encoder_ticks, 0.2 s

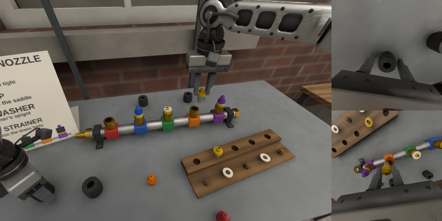R joints 107 30 -100 80 -75 91 -131, 510 -151 991, -1 0 -100, 0 100 0, 27. L joints 105 80 -122 132 -100 76 17, 303 304 841, 0 0 -100, -59 -81 0, 60. Torso joints 364. Base. Camera 125 -6 1246, 76 -6 -65, -8 -100 0
3262,2393,906,2963,1191,3083,558,27,3242,2960,659,3553,909,2908,2237,60,364,0,0,2048

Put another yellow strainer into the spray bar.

3258,2364,909,2921,1190,3084,547,23,3242,2960,659,3552,910,2908,2237,60,364,0,0,2048
